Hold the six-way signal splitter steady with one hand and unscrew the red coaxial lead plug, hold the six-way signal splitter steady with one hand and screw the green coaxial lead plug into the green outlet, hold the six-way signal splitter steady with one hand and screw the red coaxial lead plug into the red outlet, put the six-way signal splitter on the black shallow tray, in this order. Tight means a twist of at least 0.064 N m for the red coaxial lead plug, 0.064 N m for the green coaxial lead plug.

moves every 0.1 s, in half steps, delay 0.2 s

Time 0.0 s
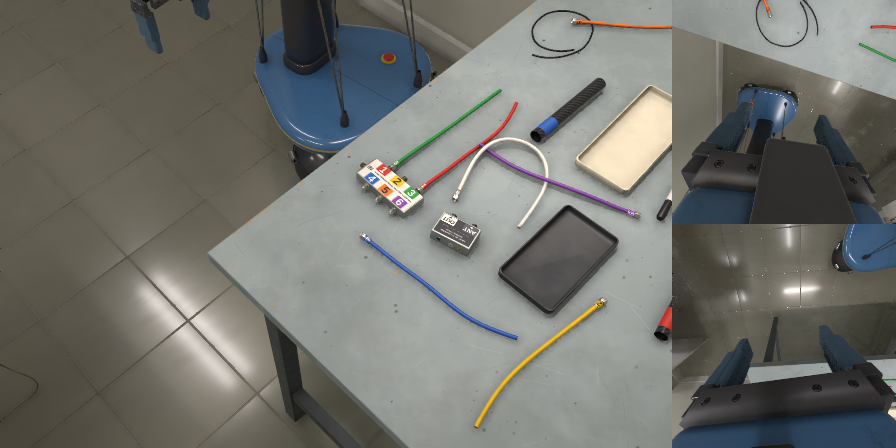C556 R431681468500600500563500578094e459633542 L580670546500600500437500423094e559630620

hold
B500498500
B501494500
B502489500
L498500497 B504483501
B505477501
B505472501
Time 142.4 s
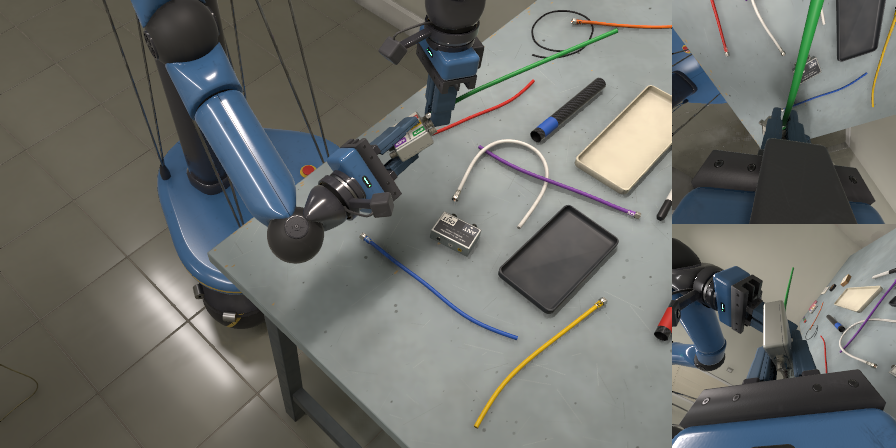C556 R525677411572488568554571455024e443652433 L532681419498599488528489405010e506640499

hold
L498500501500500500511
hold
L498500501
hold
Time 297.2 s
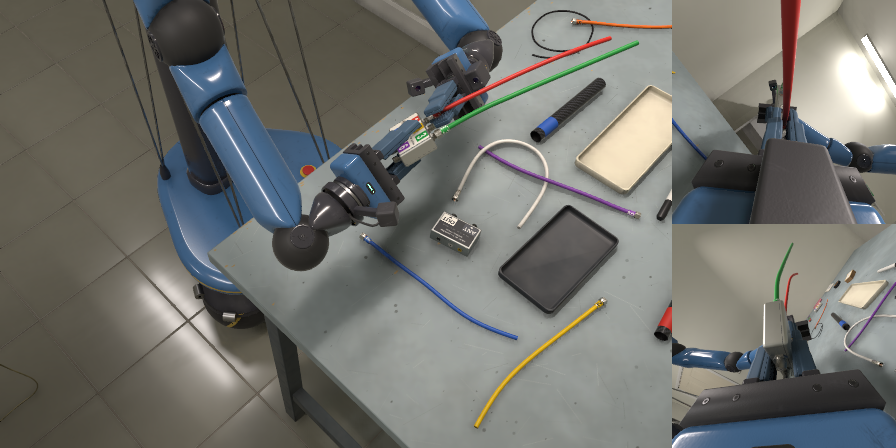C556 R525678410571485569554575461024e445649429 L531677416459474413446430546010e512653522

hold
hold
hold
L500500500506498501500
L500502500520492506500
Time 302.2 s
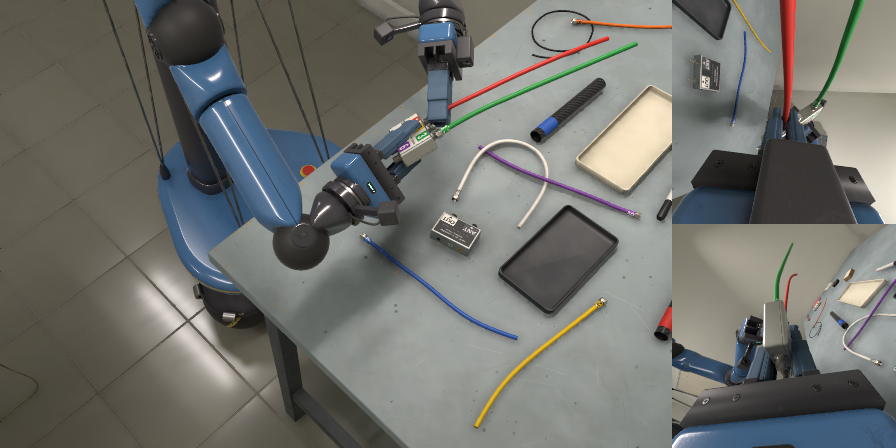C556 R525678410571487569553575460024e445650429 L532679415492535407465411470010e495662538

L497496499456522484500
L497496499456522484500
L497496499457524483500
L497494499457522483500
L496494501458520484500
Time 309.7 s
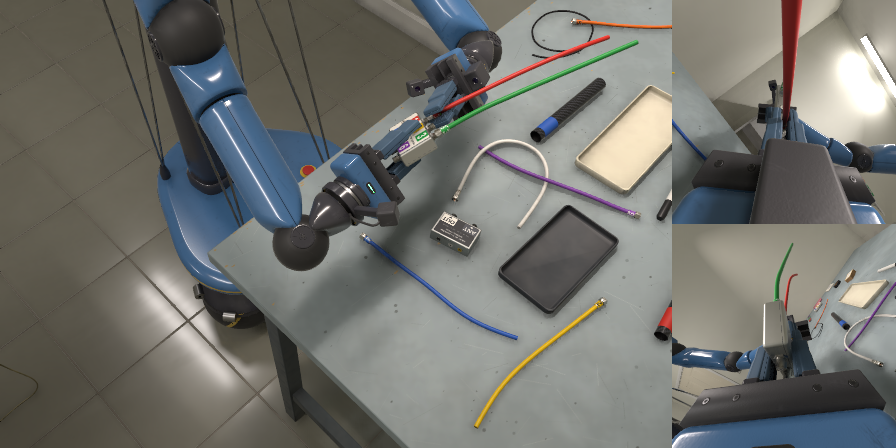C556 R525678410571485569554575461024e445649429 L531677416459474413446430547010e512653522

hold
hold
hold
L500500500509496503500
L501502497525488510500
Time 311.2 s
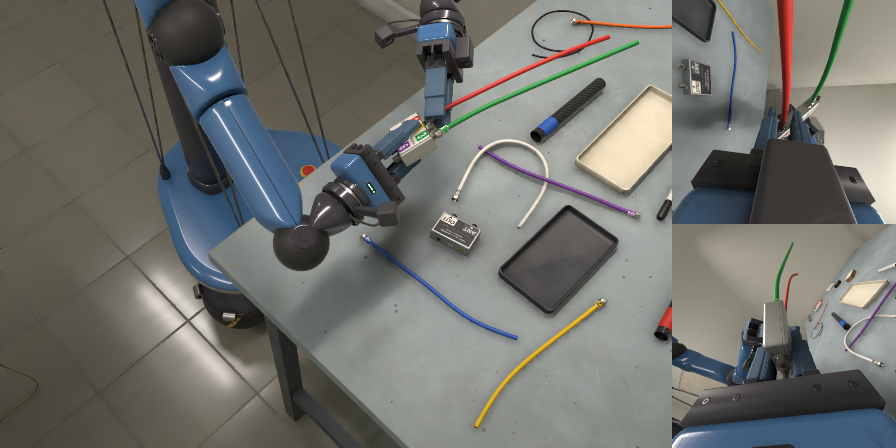C556 R525678410570485569554575461024e445649429 L532679415493536407465412469021e495663539

L503510505566466524500
L504510507575460527500
L502510511585456530500
L499504513582458530500
L498500511569466524500
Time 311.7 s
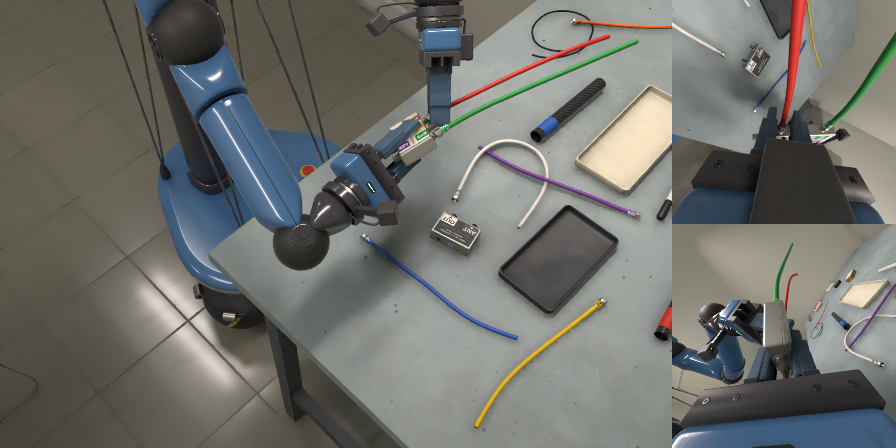C556 R525678410570485569554575461024e445649429 L533681416504583444501444417021e499657523

L497498509546478515500
L497498507522490507500
L499498506
hold
hold
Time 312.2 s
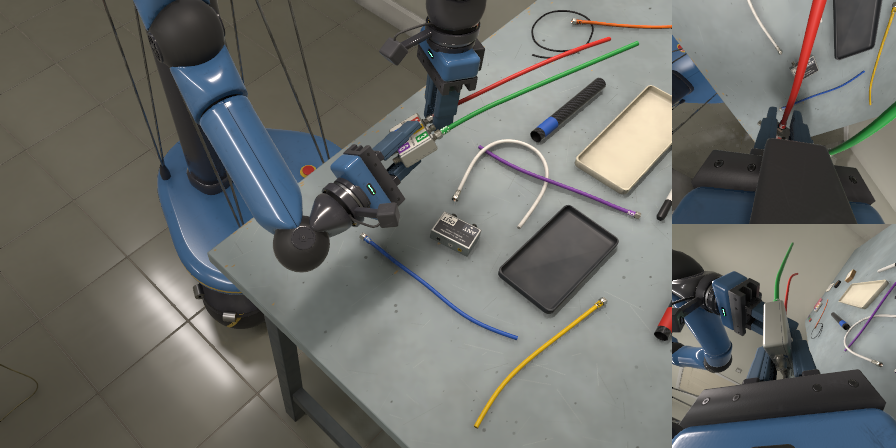C556 R525678410570485569554575461024e445649429 L532682418498599486528487405021e506641500

hold
hold
hold
hold
hold
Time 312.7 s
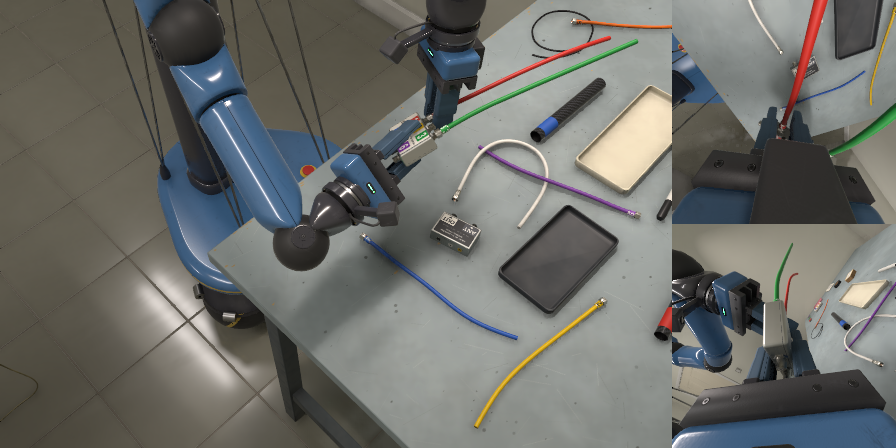C556 R525678410570485569554575461024e445649429 L532681419498599486527487405021e506641500

hold
hold
hold
L500500500500500500479
hold
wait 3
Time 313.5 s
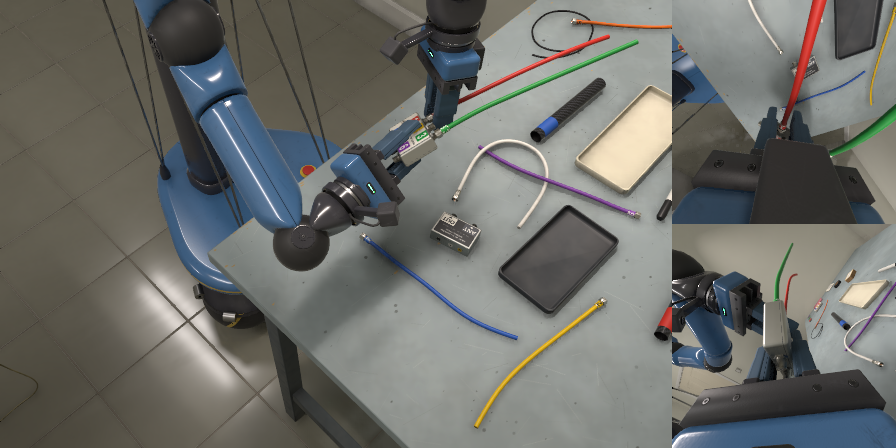C556 R525678410570485569554575461024e445649429 L532682418498599485527487405021e506641500

hold
L498498501496502498500
L500500500478510493500
L500502500457522485500
L501500497434534476500
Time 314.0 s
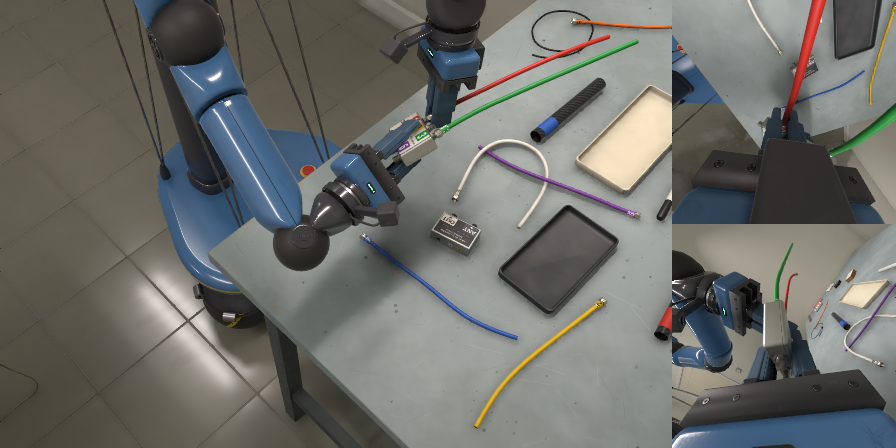C556 R525678410570485569554575461024e445649429 L532681418498599484527485405010e505642501

L499498496421542471500
L499496496421544471500
L498496494425540470500
L498496494435534474500
L499496496446528480500
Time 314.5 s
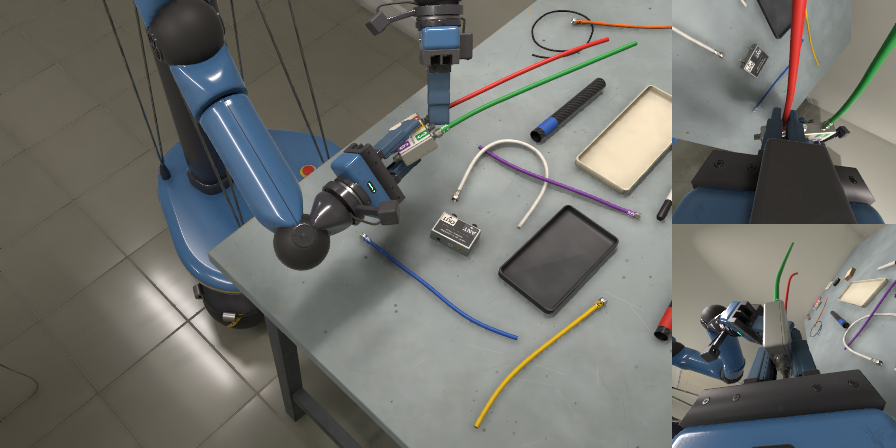C556 R525678411570487570553575461024e445649429 L532681417502570429489430430010e498659528

L498498497455524482500
L497498499456522484500
L497498499456522484500
L499496498457524483500
L497496499457524483500
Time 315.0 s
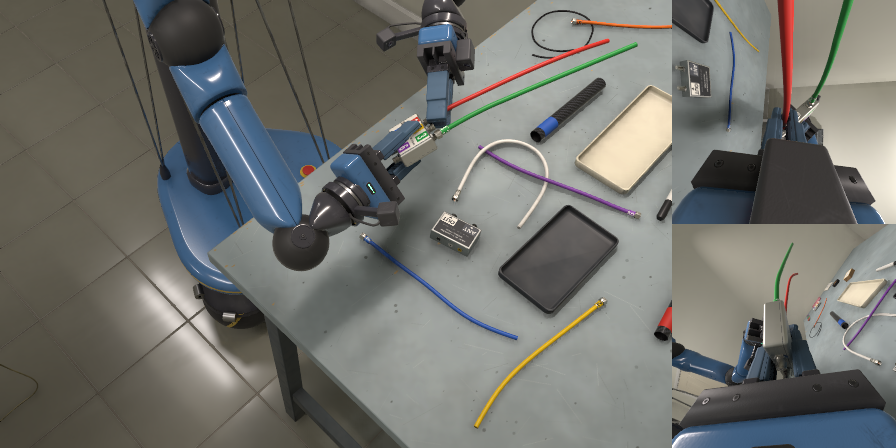C556 R525678410571487570553575460024e445650429 L532679415489525404461410481010e495663539

L497496499456522484500
L497496499456522484500
L496494501458522484500
L495492503464518485500
L497494502477510491500
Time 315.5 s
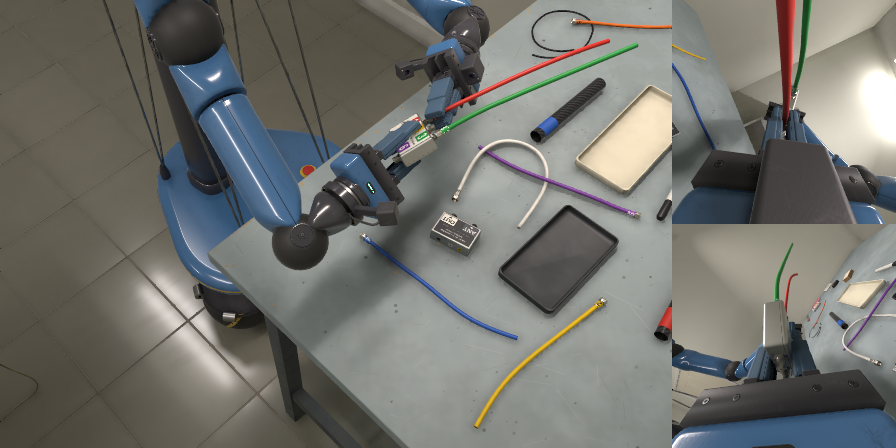C556 R525678410571486569553575460024e445650429 L531677415468487406448420529010e504659530

L498496501
hold
hold
hold
hold
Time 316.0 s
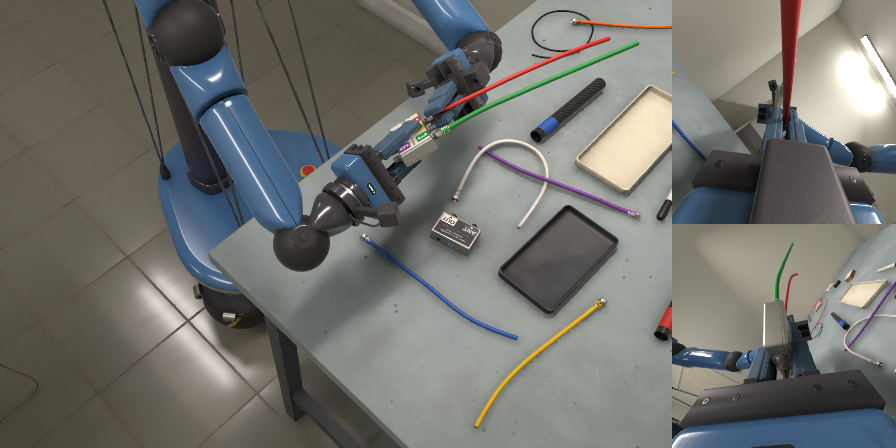C556 R525678410571485569554575461024e445649429 L531677415459474413446430547010e512653522

hold
hold
L498498501500500500511
hold
hold
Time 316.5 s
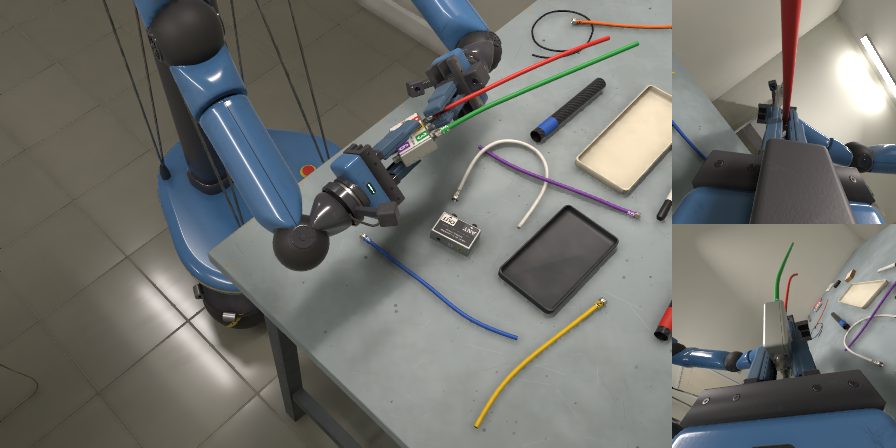C556 R525678410571485569554575461024e445649429 L531677415459474413446430547010e512653522

hold
hold
hold
L500500500501500502500
L500502500516494506500
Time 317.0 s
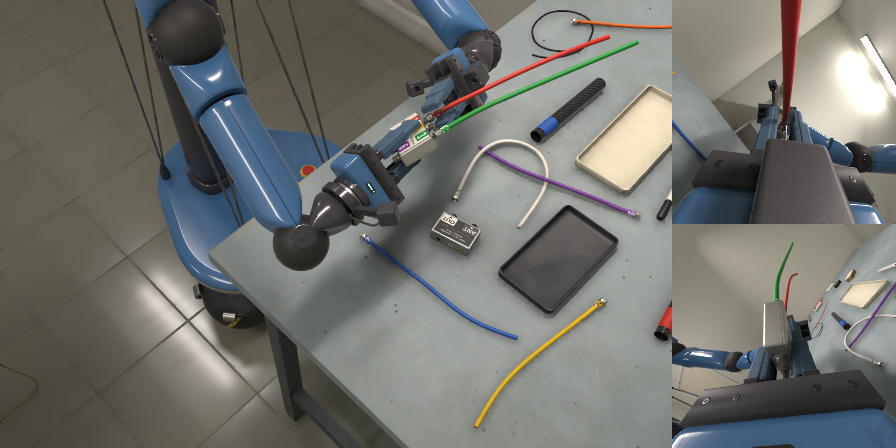C556 R525678410570485569554575461024e445649429 L531676416459474413446430547021e511653522

L500502500531486511500
L500502500538480514500
L501502502540478514500
L501504502542476516500
L503504501543476517500
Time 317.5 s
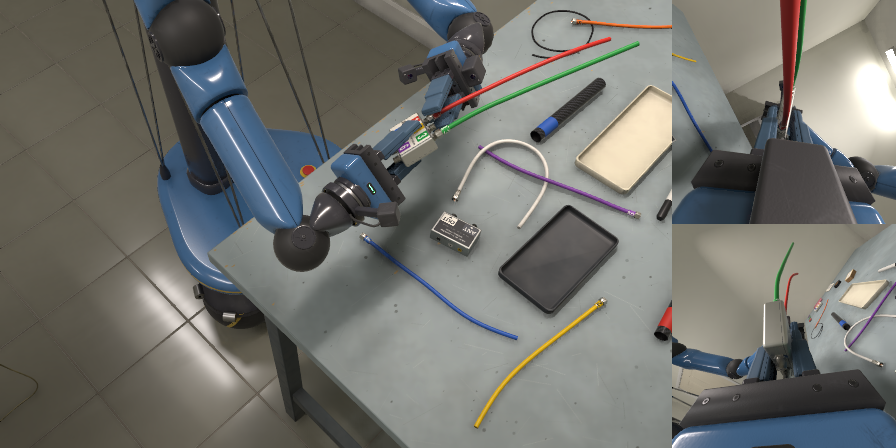C556 R525678410570485569554575461024e445649429 L531677415469489406448419527021e503659531

L504504499544476516500
L502504499544478516500
L503504501545478518500
L504506502545476518500
L502506503550474517500
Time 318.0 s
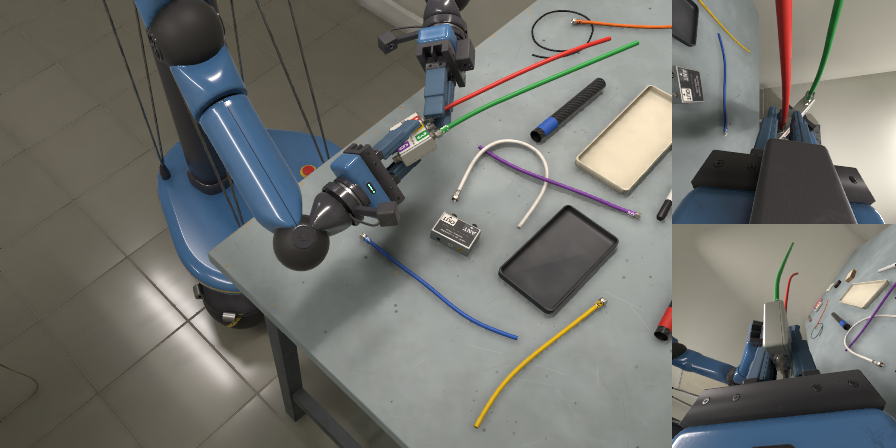C556 R525678410570485569554575461024e445649429 L531678415489526404460410480021e495663539

L502510503562468521500
L503510505570464526500
L503510508578458528500
L502508511587456531500
L499502513578460528500
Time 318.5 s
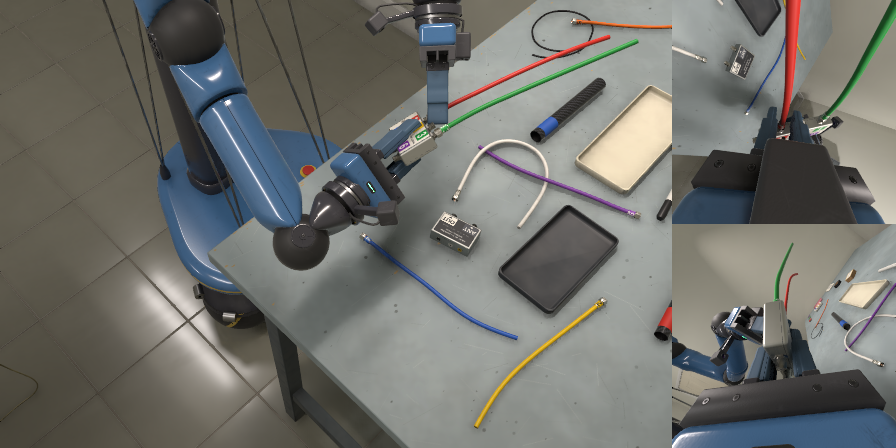C556 R525678410570485569554575461024e445649429 L532680416503571430490431429021e498659527

L496500512559470521500
L497500509535482513500
L499496506513494506500
hold
hold
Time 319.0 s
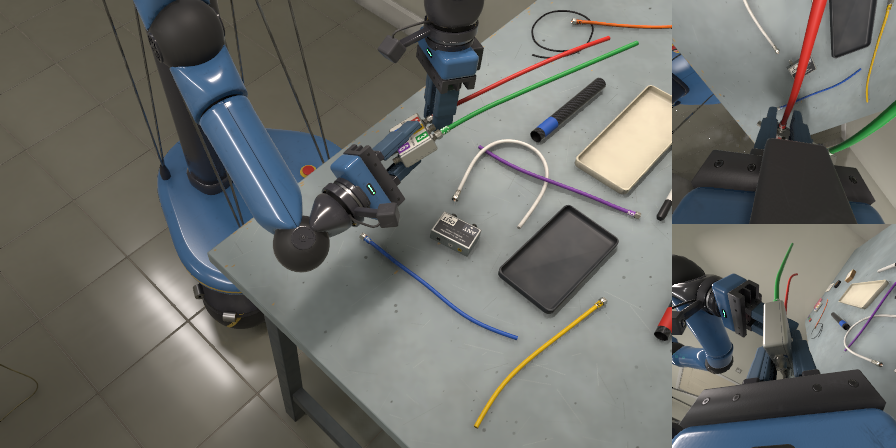C556 R525678410570485569554575461024e445649429 L532682418498599485528486405021e506641500

hold
hold
L500500500500500500479
hold
hold
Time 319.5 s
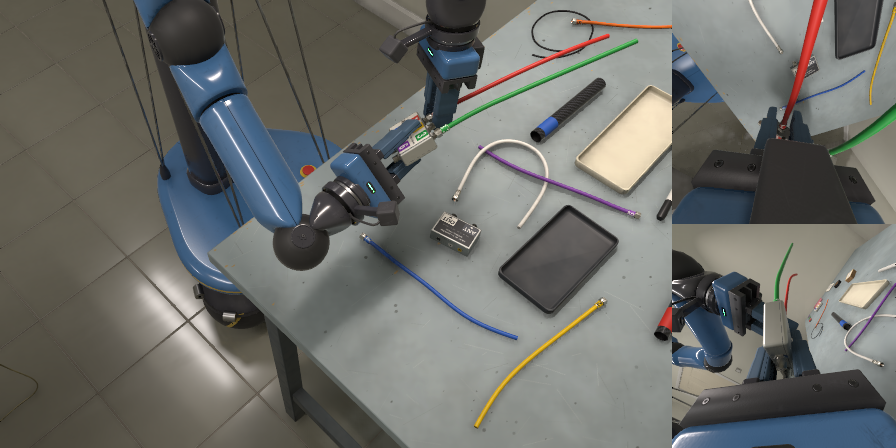C556 R525678410570485569554575461024e445649429 L532681419497599485528486405021e506641500

hold
hold
hold
hold
L500502500484508494500
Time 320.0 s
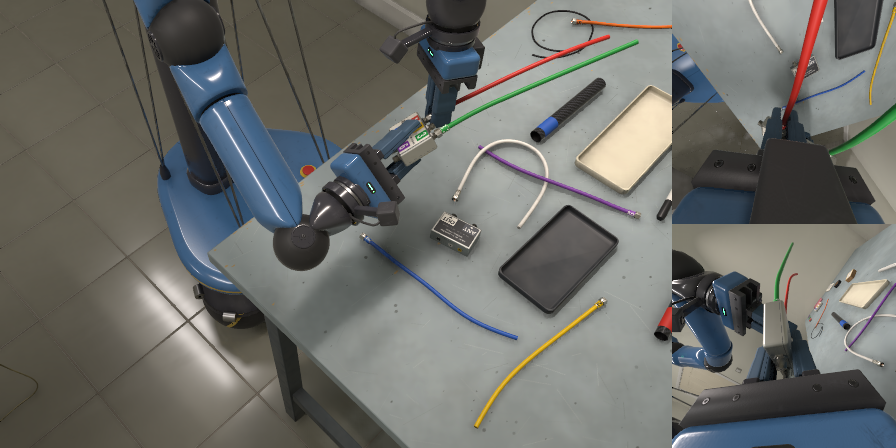C556 R525678410570485569554575461024e445649429 L532681419497599485528486405011e506641500

L500502500461520485500
L501500497437532477500
L499498496421542471500
L499496496420544469500
L499496496426540472500
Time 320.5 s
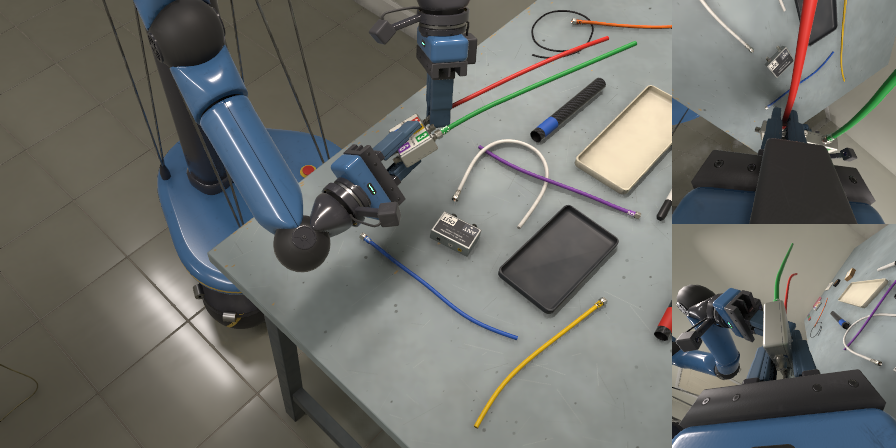C556 R525678410570486570554575461024e445649429 L532681417503587450507450414010e502652513

L498496494435534474500
L498498494445528479500
L499498496454524480500
L499498498456524481500
L497498499456524484500
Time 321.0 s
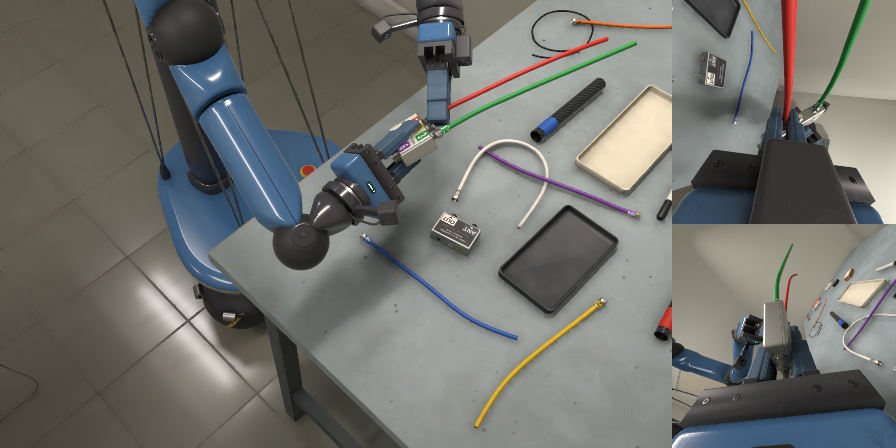C556 R525678410571487570553575460024e445649429 L532680415494539408468412464010e495662537

L497496499456522484500
L497496499457522483500
L499496498457522483500
L497496499456522484500
L496494501458522484500
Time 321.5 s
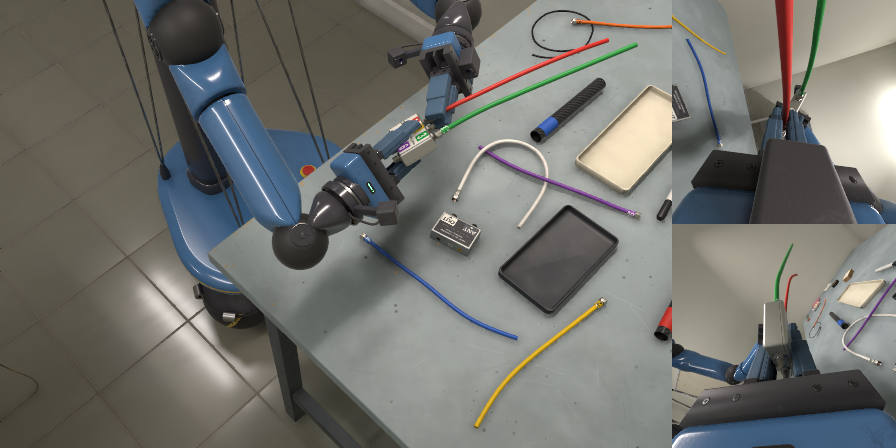C556 R525678410571487569553575460024e445650429 L531678415476500403451414512010e499661536

L494492502461520485500
L497492502472514490500
hold
hold
L497498502499500498500
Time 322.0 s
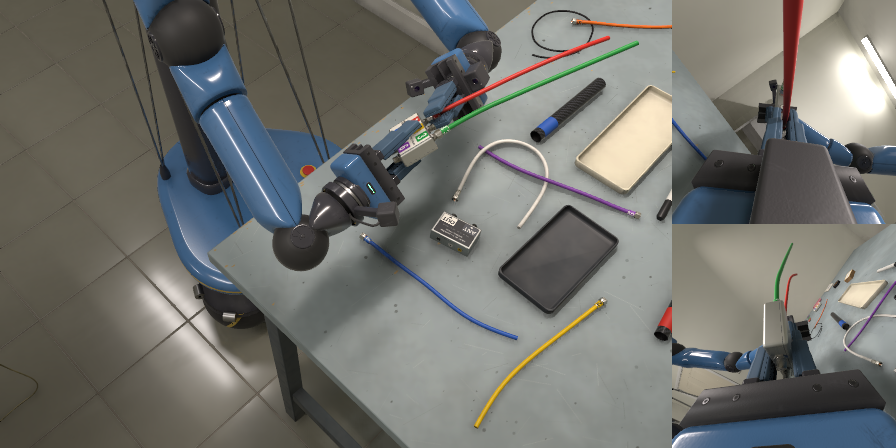C556 R525678410571485569554575461024e445650429 L531677415459473413447430547010e511653522

hold
hold
hold
hold
hold
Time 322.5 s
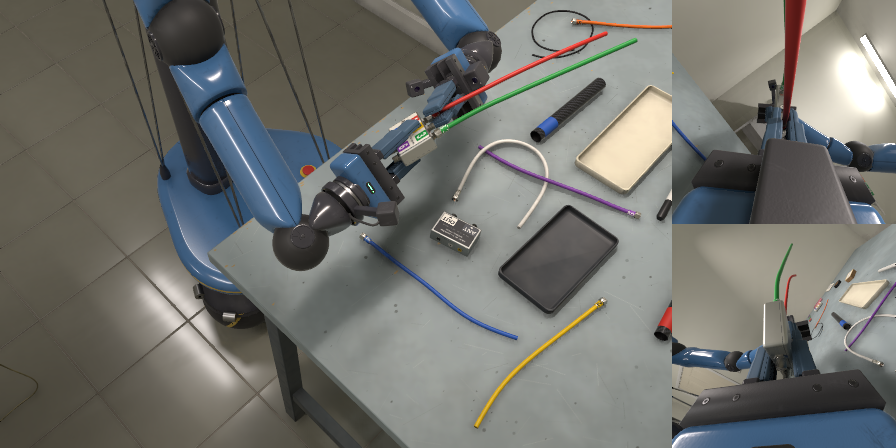C556 R525678410570485569554575461024e445649429 L530677416459473413446430547010e512653522

L498498501500500500511
hold
hold
hold
hold
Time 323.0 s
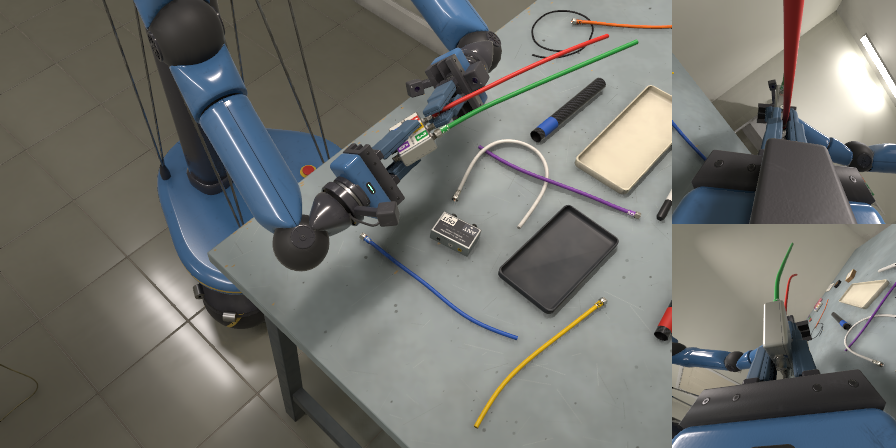C556 R525678410570485569554575461024e445649429 L530677416459473413446430547010e512653522

L500498500
L500498500504498502500
L500502500517492508500
L500504500531486511500
L500502500538480514500
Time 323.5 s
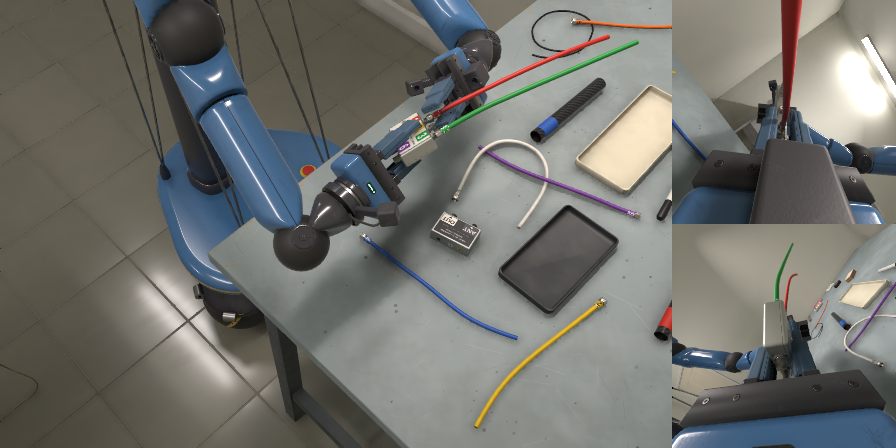C556 R525678410570485569554575461024e445649429 L531677415460476411447428544021e511654523

L502502499542478516500
L503504501544478516500
L503504501544476516500
L503504501544476516500
L503504501544476516500
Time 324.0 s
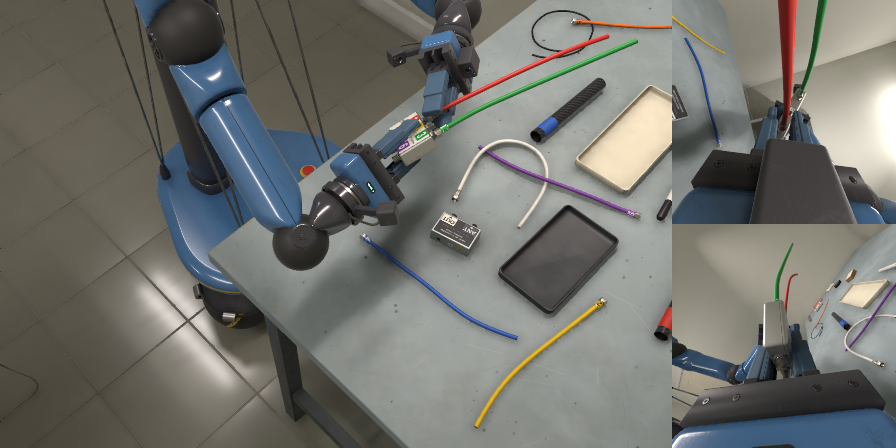C556 R525678410570485569554575461024e445649429 L531678415480509402453412502021e499661536

L503504501544476516500
L501506502544476516500
L502508503551474519500
L503510505561468524500
L504508507570464526500
